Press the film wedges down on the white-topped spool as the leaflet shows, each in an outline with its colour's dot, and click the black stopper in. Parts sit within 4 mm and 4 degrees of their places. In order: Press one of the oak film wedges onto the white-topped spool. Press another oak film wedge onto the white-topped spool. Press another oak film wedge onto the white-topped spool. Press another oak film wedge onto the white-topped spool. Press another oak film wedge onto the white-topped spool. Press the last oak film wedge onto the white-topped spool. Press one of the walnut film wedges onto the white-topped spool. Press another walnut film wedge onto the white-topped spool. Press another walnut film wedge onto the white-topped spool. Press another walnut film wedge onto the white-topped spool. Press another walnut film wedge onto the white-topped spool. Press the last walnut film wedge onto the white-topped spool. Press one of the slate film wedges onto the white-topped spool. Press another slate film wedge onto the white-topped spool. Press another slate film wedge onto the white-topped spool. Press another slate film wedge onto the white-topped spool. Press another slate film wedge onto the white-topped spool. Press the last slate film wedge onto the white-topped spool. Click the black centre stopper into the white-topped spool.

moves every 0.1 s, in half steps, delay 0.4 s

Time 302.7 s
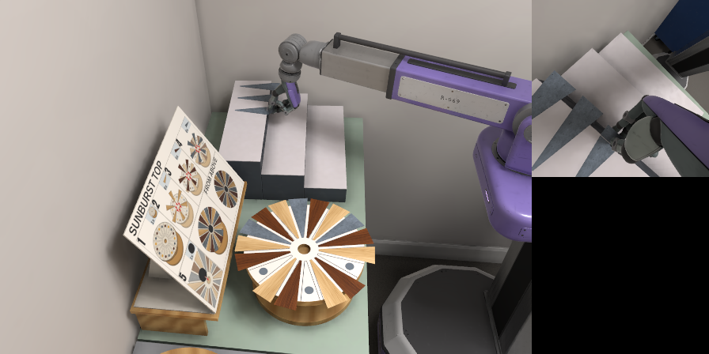C544 R498730568430571506571570499001t515539622i524557622m507553624r491531579l482532571e535675549

Ri499494498m499490496r500499496l502499496
Rr500499496l501499496
Rt501514494r500499496l501499496
Rr500499496l501499496
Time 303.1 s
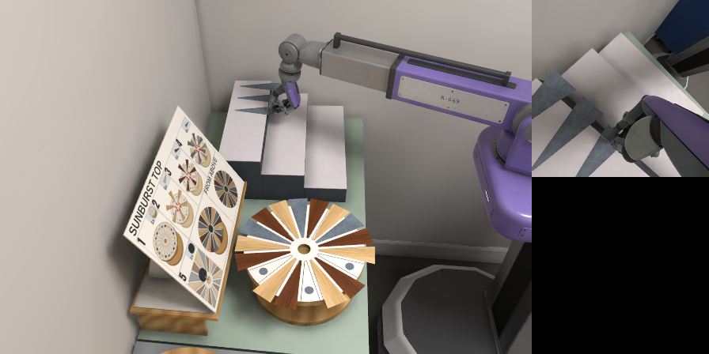C544 R498730568430571506571570499000t515541622i523553621m506552623r492531576l482532568e535675549

Rr500499496
R498492500r500499496l500500498
R494482500500502502500r500499496
R487466501
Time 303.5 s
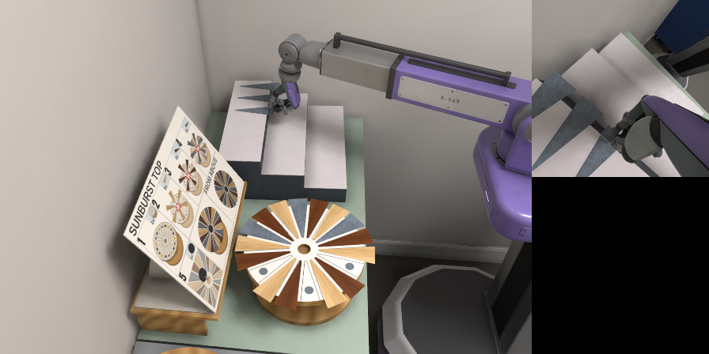C544 R498730568430571506571570499000t515541622i523552620m506551624r492530572l484530562e535675549

R481452501i499496499r500500496l500501499
R477442502502500500500
R477436502
R479430501
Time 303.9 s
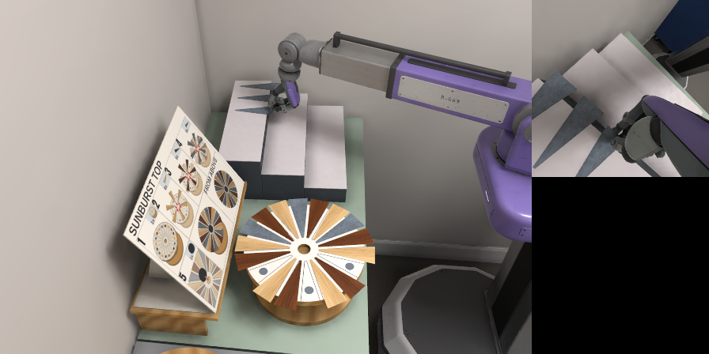C544 R497728568430571506571571499000t515541622i523552620m506551624r492528568l483530559e535674549

R481428501
R489428501m499490494r500501498l501501500
R500424500
R504436499
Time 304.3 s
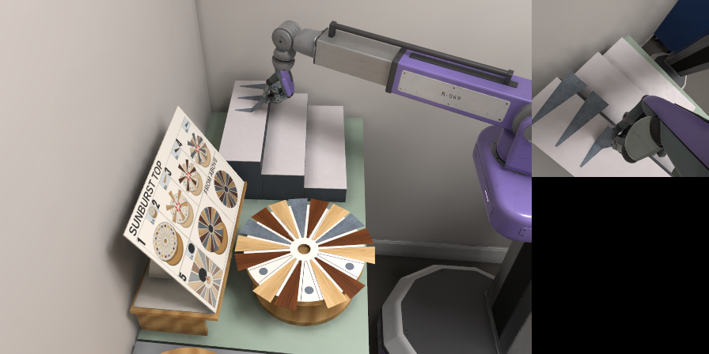C544 R493718569429571507571571499000t515541622i523552620m506551624r492528565l483530557e530665550

R504464499
hold
hold
hold
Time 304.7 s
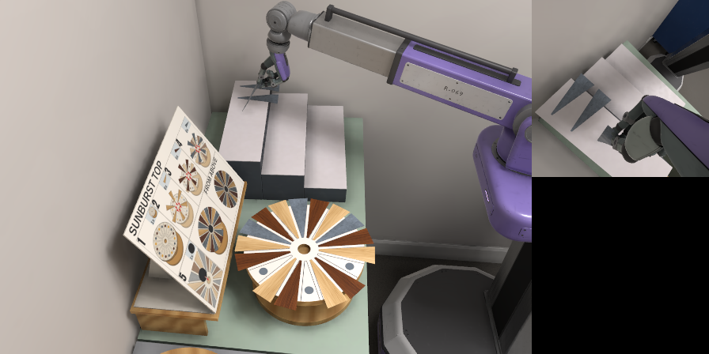C544 R490704569429571507571571499000t515541622i523553621m505551623r492529564l483531556e528653550

hold
R505486470500492500500
R508474438500480498500t500514494
R511474402501450496500
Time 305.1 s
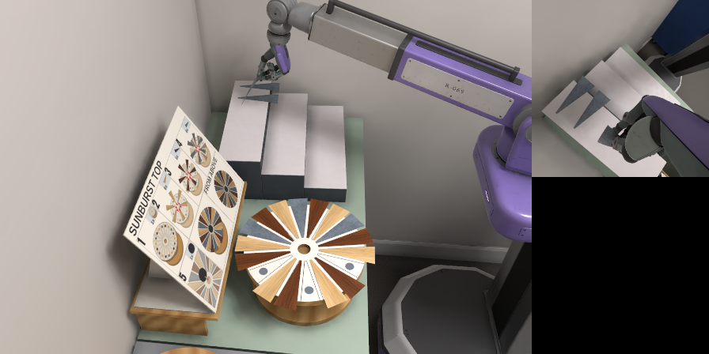C544 R490699569429570507571571499000t514541622i523553621m504551623r492529564l483531556e528649550

R510482381502418492500
R509490374502398490500
R507494376504392491500
R504498379506390491500
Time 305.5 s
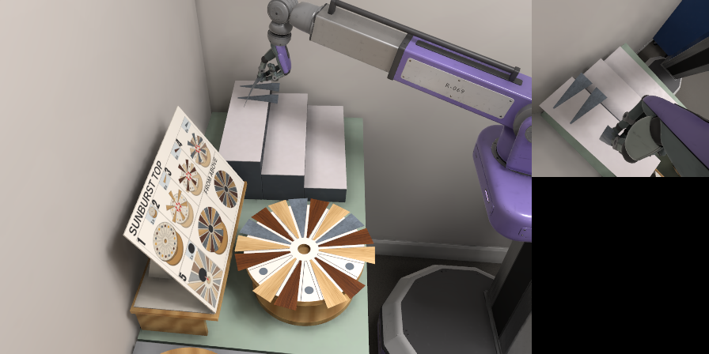C544 R491697563429571502571571503000t514541622i523553621m504551623r492529564l483531556e529647546

R501498385506390493500
R500500386507388496500
R500500386509388498500
R501502385509388498500
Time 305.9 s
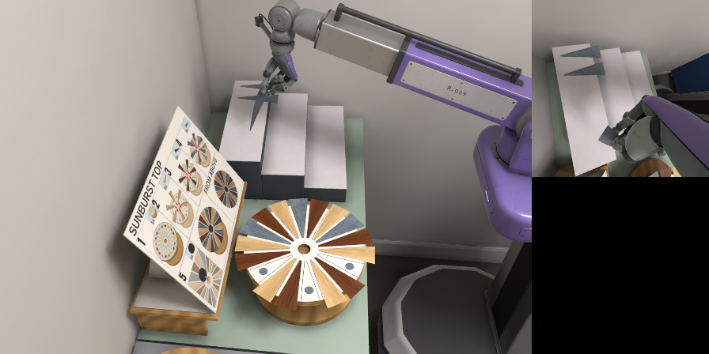C544 R493695537445575463558566548000t514541622i523553621m504551623r492529564l483531556e529645530

R501502385508390500500
R501504383509388504500
R503504381509390506500
R504506379507390506500
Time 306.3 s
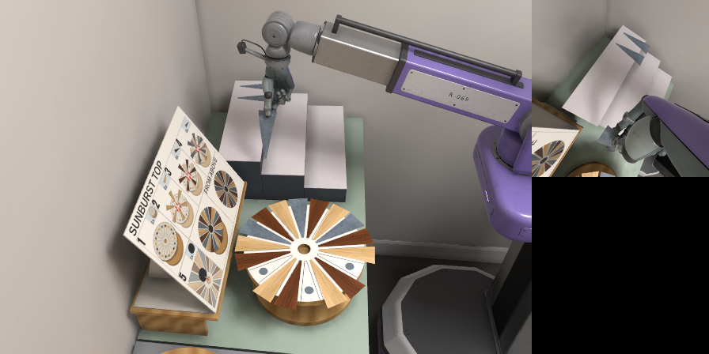C544 R495696513488580441509560579000t514541622i523553621m504551623r492529564l483531556e526644514

R505506375504390507500
R506508371502390509500t499514495i499495498m501490495
R511508369501390511500
R512512363499390512500
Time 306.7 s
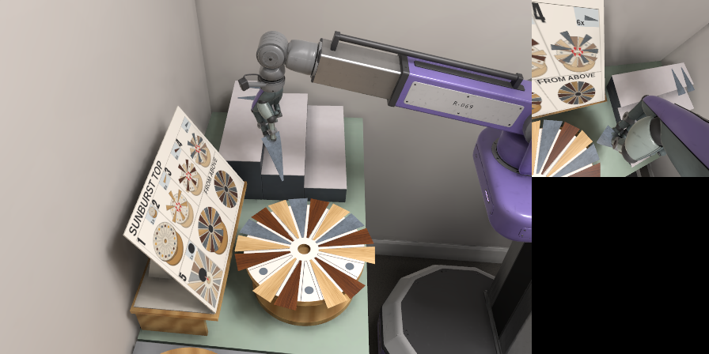C544 R496697490529584454449554567000t514541622i523553621m504551623r492529564l483531556e523645494

R513514361497394512500t499513494i498494498m499491495
R514516365496402509500
R513518375494418507500
R510522397495448505500
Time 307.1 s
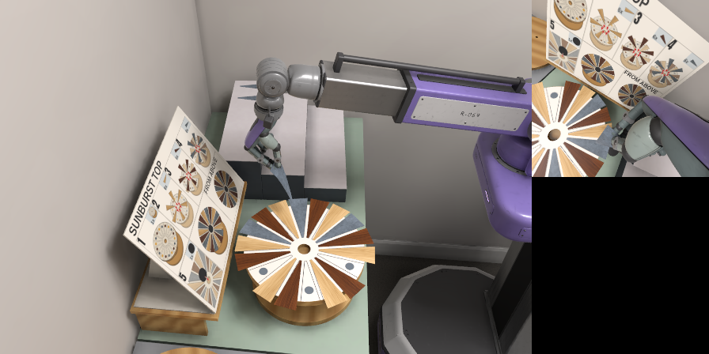C544 R498699465548587489414549513000t514541622i524553621m506551623r492529564l483531556e523647472

R501526422498478501500
R488532449
R475538469498500500500
R467538477
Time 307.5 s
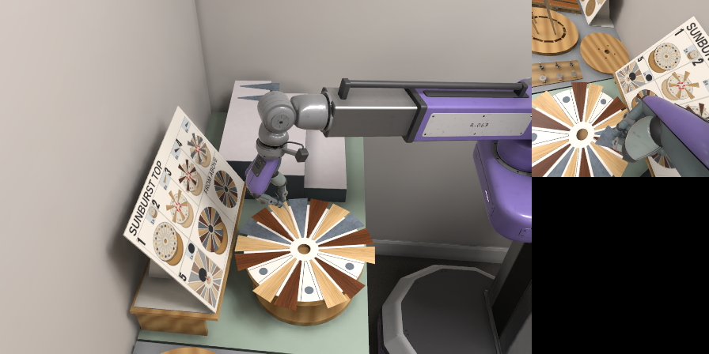C544 R500702439540590519422544454000t514541622i523553620m506551623r492529564l483531556e524650451

R462534478
R464532480
R466532481
R477524486
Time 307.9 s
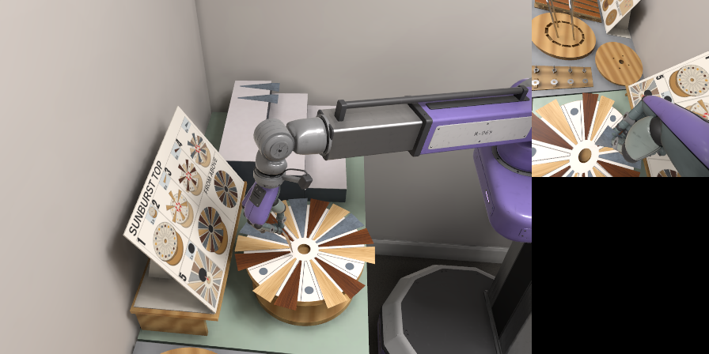C544 R498709426537590522428543446000t514541622i523552620m506551623r492529564l483531556e521655441

R485514492
R494506499
R500500500
R502498500
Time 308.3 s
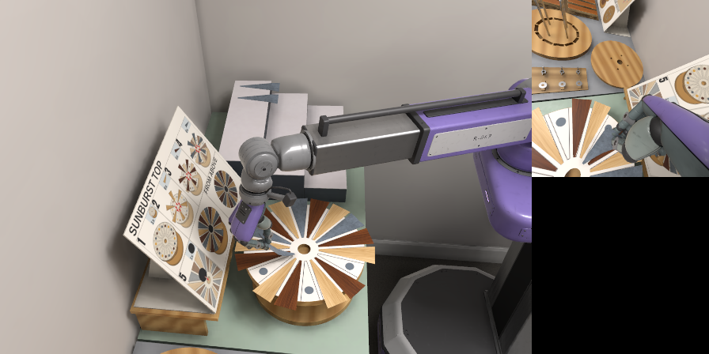C544 R490716422537590522428543446000t514541622i523552620m506551623r492529564l483531556e513661436

hold
hold
hold
hold
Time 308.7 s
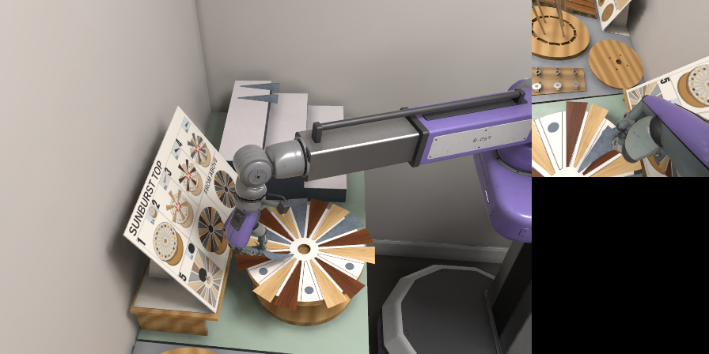C544 R488719420537590522427543446000t514541622i523552620m506551623r492529564l483531556e511663435

R503496505
hold
hold
hold
R493508496498500501500
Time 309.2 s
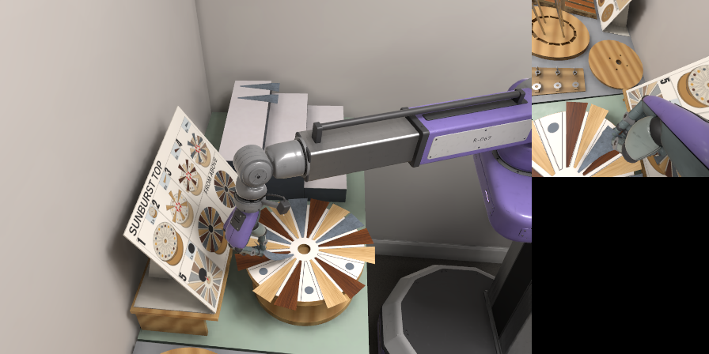C544 R488719420537590522427543446000t514541622i523552620m506551623r492529564l483531556e511663435

R484520490
R480526489
R484526490
R489528493
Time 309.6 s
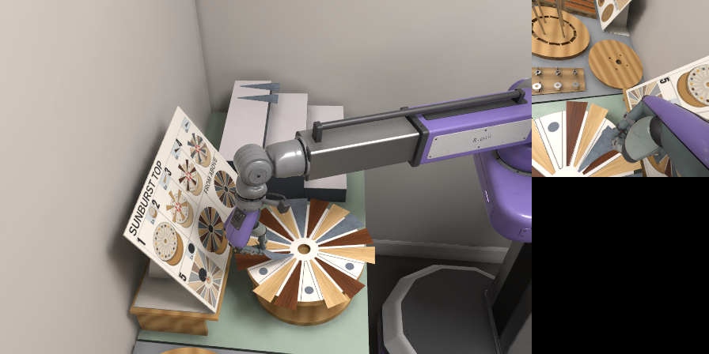C544 R488718421537590522427543446000t514541622i523552620m506551623r492529564l483531556e511663436

R491530494
R493532496
R495534497
R495534497
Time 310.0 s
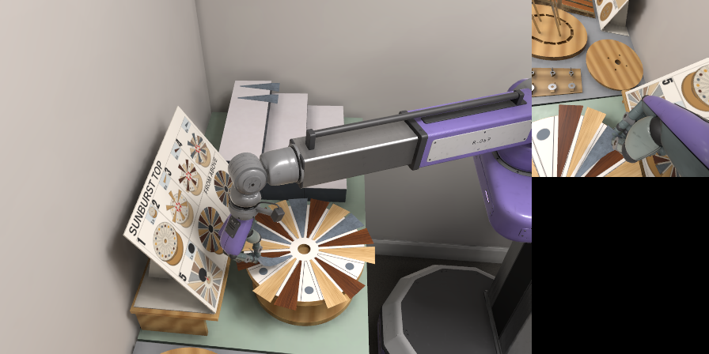C544 R484723418537591521427542446000t514541622i523552620m506551623r492529564l483531556e508667434

R493532496
R497520497
hold
hold
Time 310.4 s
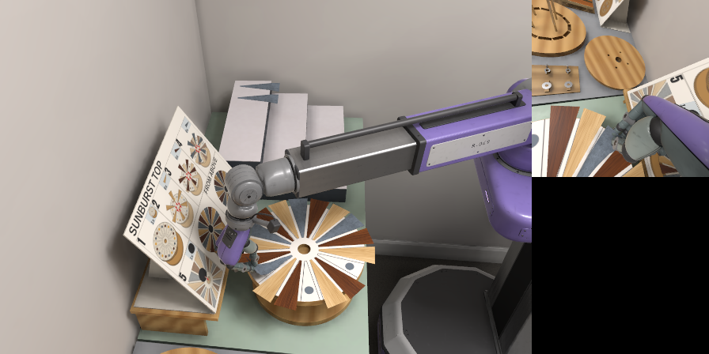C544 R482730417537591521427542446000t514541622i523552620m506551623r492529564l483531556e506673433

hold
Rt499507497i500498499m500495497
Rt501500500i500501500m500499500r500500501l501500500
Rt500499500m500501500r500499500l500499500
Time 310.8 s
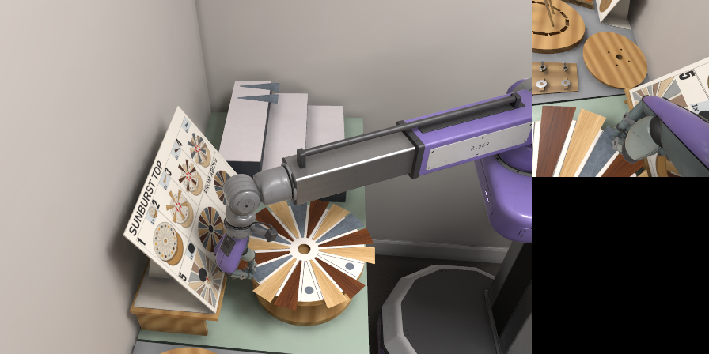C544 R481735416537591521427542446000t514541622i522552620m506551623r492529564l483531556e505677432

Rr500500499l499500500
Rt500499500i500501501m500501500r500500499l500501500
Rm500502500l500501500
Rt500495500i500505502m499506500r500500501l501500501
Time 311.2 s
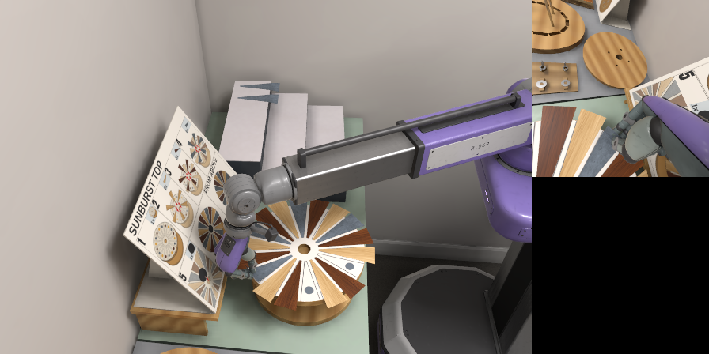C544 R481735416537591521427542446000t514540622i523553621m506551623r492529565l483531556e505677432

Rt500492500i500509502m500514499r500500505l500499507
Rt501491500i501511502m500517499r499501509l500500506
Rt501495500i501510501m501512499l499501507
Ri501508500m501502500r499501505l500500503
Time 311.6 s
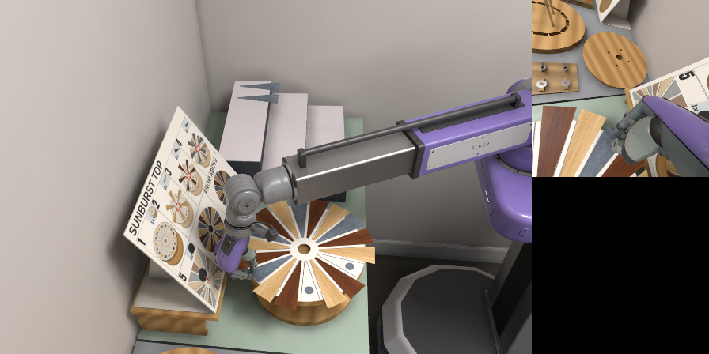C544 R481735416537591521427542446000t514538622i523554621m506552623r493529564l483532556e505677432

Rr499502505l499501506
R502508500i500500499m500497501l500501506
R500526500i500497500r500501503l500501505
R498530500m500499500
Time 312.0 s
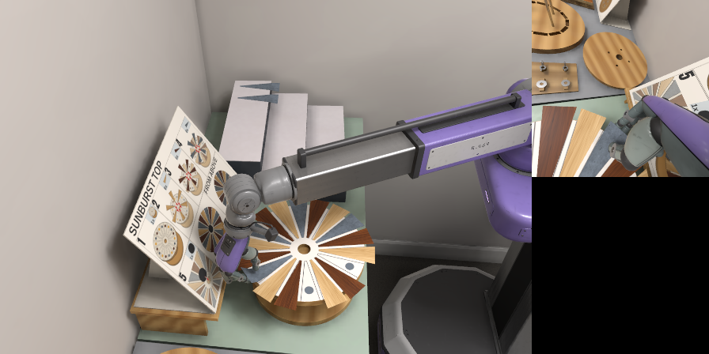C544 R481735416537591521427542446023t514530622i523566623m506569622r492529572l483531563e505677432

Ri500498500l500500502
R494500499500502500500
R482492489503504503500
R477474486505504503500
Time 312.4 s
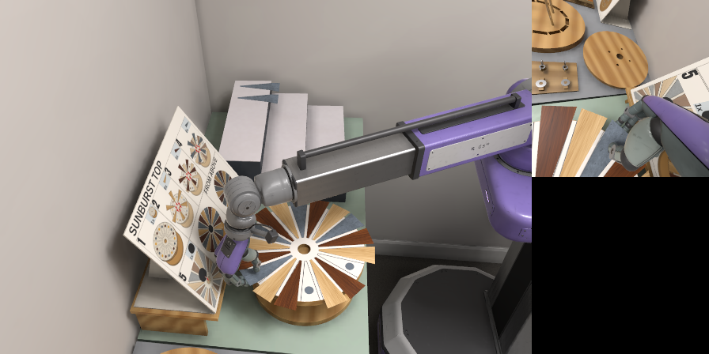C544 R481737416537591521427542446023t515529622i524568623m506566623r491531578l482532569e505679432

R486450490505502505500
R500436502503502503500
R513438507503500503500
R529456518
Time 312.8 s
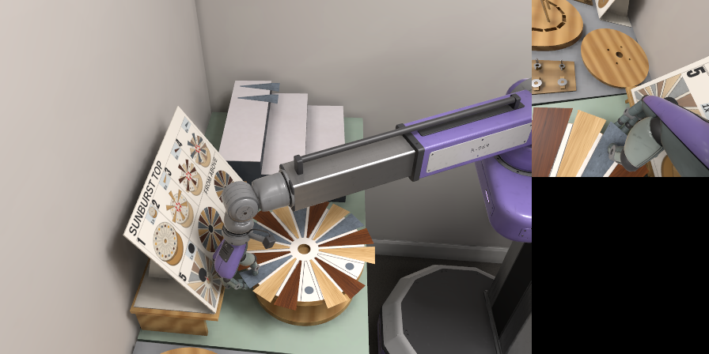C544 R479739415537591521426542447023t515529622i523566623m506566623r491531579l482532570e503681430

R550476531
R569496544500502500500
R585510555498506500500
R591520554498506500500
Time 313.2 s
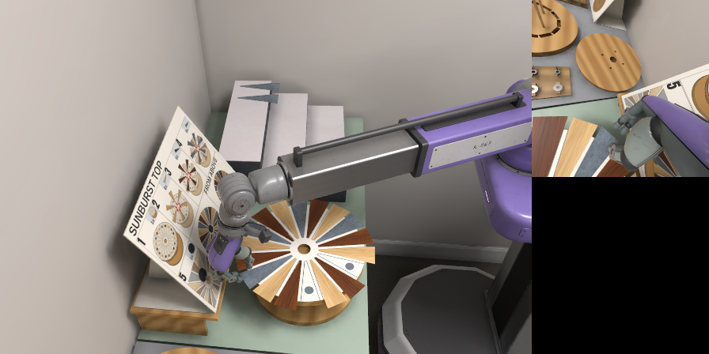C544 R477729414535591523425542449022t515529622i523566623m506566623r491531579l482532570e503672428

R590528550500504498500
R575534536
R554538522
R530530512500500500500
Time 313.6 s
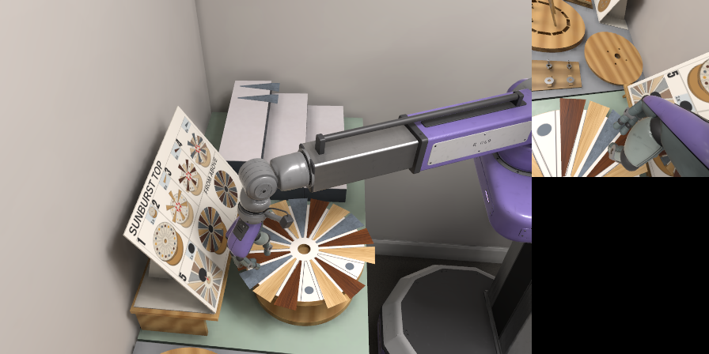C544 R490727422535591523424541450022t515529622i523566623m506566623r491531579l482532570e516670435

R513516505
R493498496
R469486486
R459486481
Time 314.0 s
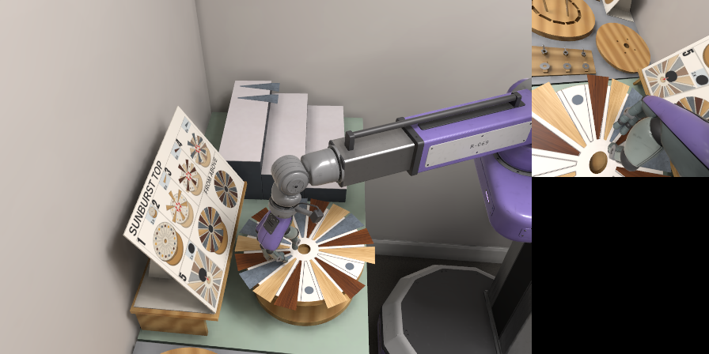C544 R505734429535591522423542452022t515529622i523566623m506566623r491531579l482532570e531676442

R474502489
R494514499
hold
R492498498
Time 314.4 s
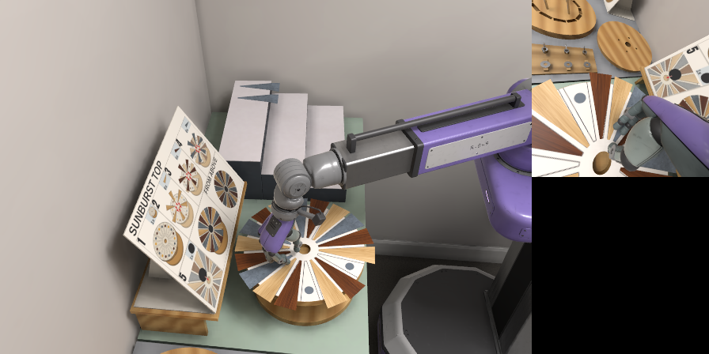C544 R504735428535591522423542452022t515529622i523566623m506566623r491531579l482532570e529677442

R469486490
R462486488
R477502492
R496514499
